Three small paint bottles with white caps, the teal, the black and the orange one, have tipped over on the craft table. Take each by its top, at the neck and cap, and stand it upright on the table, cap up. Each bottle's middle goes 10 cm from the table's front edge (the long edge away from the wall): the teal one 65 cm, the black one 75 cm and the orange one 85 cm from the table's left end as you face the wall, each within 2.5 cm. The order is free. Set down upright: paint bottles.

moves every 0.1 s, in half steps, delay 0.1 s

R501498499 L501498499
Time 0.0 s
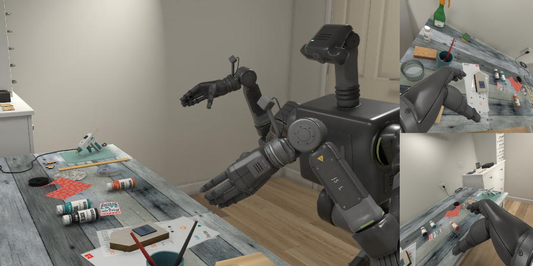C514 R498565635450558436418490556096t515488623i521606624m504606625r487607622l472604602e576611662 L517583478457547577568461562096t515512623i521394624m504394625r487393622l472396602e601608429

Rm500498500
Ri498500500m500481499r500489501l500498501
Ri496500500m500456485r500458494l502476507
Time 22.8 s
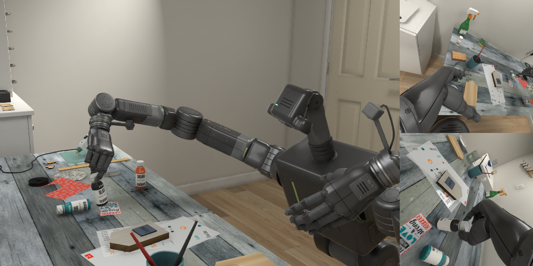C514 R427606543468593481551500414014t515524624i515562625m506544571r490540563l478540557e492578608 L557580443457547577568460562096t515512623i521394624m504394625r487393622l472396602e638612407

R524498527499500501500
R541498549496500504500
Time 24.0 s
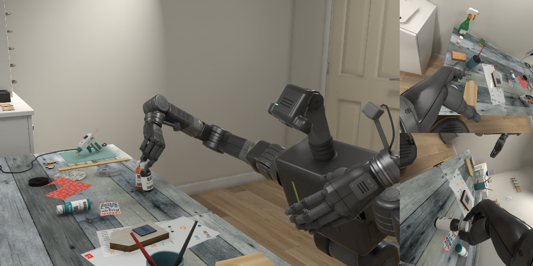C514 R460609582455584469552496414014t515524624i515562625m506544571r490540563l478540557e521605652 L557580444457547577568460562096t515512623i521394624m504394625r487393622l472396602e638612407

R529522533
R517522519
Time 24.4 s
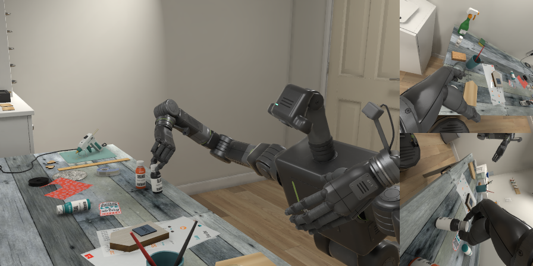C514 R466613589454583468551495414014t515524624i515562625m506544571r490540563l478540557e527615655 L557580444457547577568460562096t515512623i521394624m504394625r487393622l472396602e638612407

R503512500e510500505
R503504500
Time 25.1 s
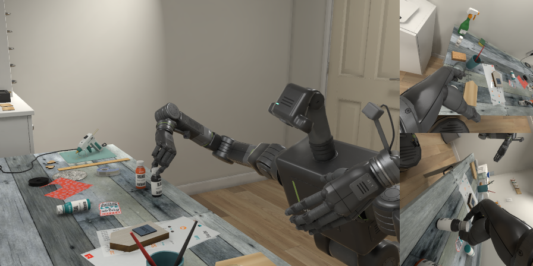C514 R466616589454583468551495414013t515524624i515562625m506544571r490540563l478540557e529616656 L557580444457547577568460562096t515512623i521394624m504394625r487393622l472396602e639612407

R501504501t501500500i500499500
R500500500t500499500i500501500
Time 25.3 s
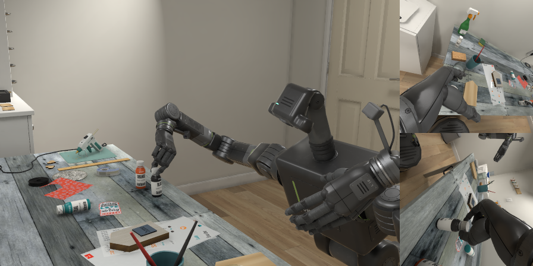C514 R466616590454583468551495414014t514524624i515562626m506544571r490540563l478540557e529616656 L557580444457547577568460562096t515512623i521394624m504394625r487393622l472396602e639612407

R500492500t500498500i500502500
R503482500t500497500i500503500
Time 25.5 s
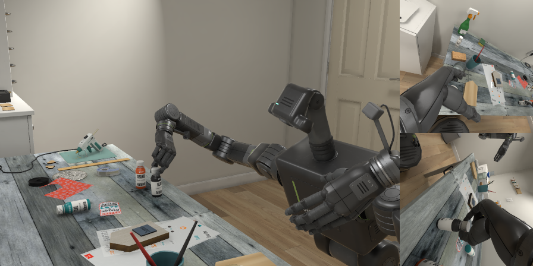C514 R466617590454583468551495414015t514523624i515563626m506544571r490540563l478540557e529616656 L557580444457547577568460562096t515512623i521394624m504394625r487393622l472396602e639612407

R503472500t500497500i499503500
R497462497t501492500i500511500m500500501r500500501l500500501
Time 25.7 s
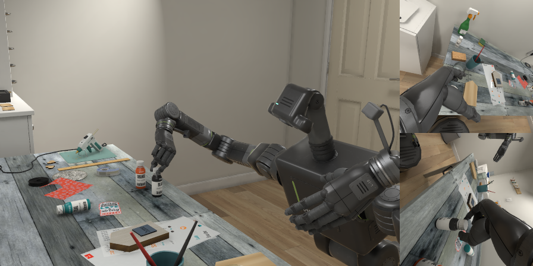C514 R466615590454583468551495414017t514522624i515564626m506544571r490540563l478540557e529615656 L557580444457547577568460562096t515512623i521394624m504394625r487393622l472396602e639612407

R488452492500500503500t501488500i500516500m500500502r500500502
R467458478501500504500i500515500l500499502
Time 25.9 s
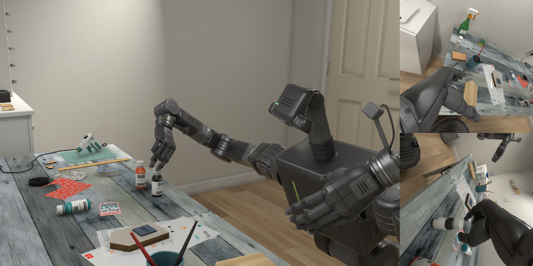C514 R465611589454583468552495414024t515518624i515570626m506544571r490540563l478540557e527614655 L557580444457547577568461562096t515512623i521394624m504394625r487393622l472396602e639612407

R437478460501500507500t500495500m500500502r500500502l501499502
R414502446502500509500l500500501
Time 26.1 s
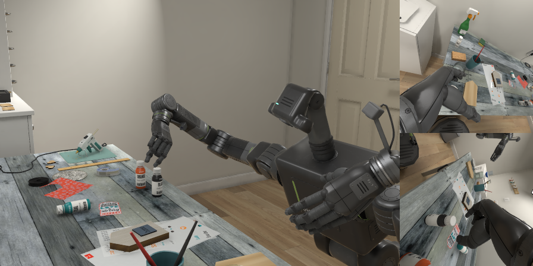C514 R461607587453582468552497414036t515511624i515580626m506544573r490540564l478540558e524610654 L557580444457547577568461562096t515512623i521394624m504394625r487393622l472396602e639612407

R405518442502500509500m500500501r500500501l501500501
R405524442502500511500m500500501l500500501e448450460
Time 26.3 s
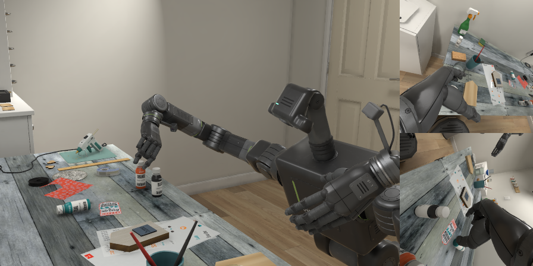C514 R452608581451581469552499415037t515511624i515582626m506544574r490540565l478539559e519603651 L557580444457547577568460562096t515512623i521394624m504394625r487393622l472396602e639612407

R405528442502500511500
R406530440502500511500
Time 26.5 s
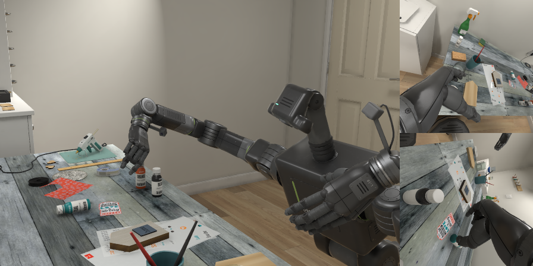C514 R442611575448580469552501415037t515511624i515582626m506544574r490540566l479539559e514597647 L557580444457547577568461562096t515512623i521394624m504394625r487393622l472396602e639612407

R407526441502500514500
R408528443502500514500
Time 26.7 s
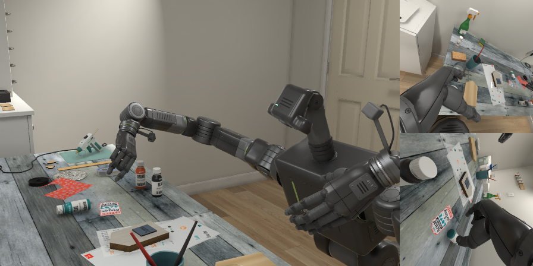C514 R432614569445578470552504415037t515511624i515582626m506544574r490540566l478539560e508593641 L557580444457547577568460562096t515512623i521394624m504394625r487393622l472396602e638612407

R407532444502500511500
R412536447502502509500
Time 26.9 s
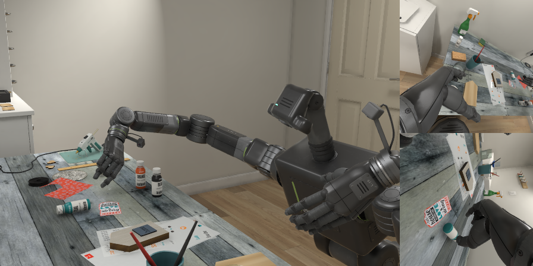C514 R422617563442576471552507415037t515511624i515582626m506544574r490540566l478539560e503589634 L557580444457547577568461562096t515512623i521394624m504394625r487393622l472396602e638612407

R420538453502502509500
R440532466501500507500
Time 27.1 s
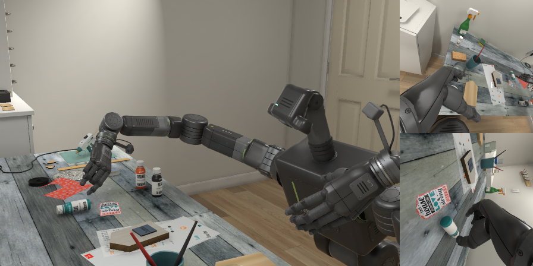C514 R413621557440575472551509415037t515511624i515582626m506544574r490540566l478539560e497588625 L557580443457547577568460562096t515512623i521394624m504394625r487393622l472396602e638612407

R460524479500500506500
R479514489
